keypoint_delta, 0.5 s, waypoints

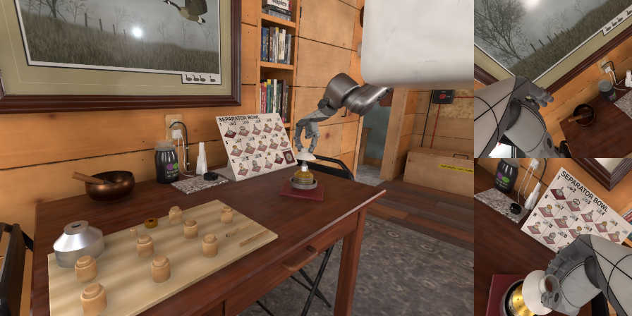R 250 182 834, 0 100 0, -58 1 82, 25, tips 15 30 134, 26 70 135, 7 72 136, -11 47 60. L -288 -252 565, 0 100 0, 62 0 -79, 104, tips 9 10 133, 25 -112 135, 7 -113 135, -11 -113 131. Camera 351, 0 25 97, 100 0 0

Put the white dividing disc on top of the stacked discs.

R498535496495502521511500497t498517495i499491498m500491497r500500500 L500500500500500500500500500
